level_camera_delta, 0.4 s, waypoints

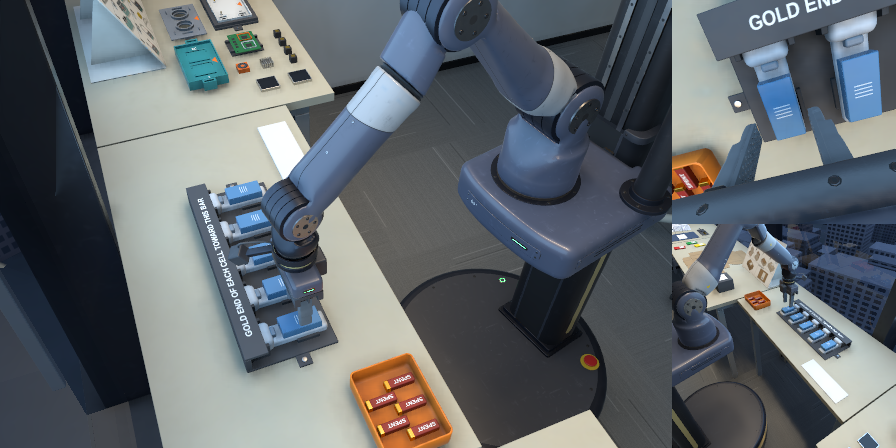R -58 853 626, 0 100 1, -38 -1 93, 48. Base. Camera 933, 0 73 69, 100 0 0

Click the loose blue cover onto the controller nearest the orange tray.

R528444512500501500522 B500500500
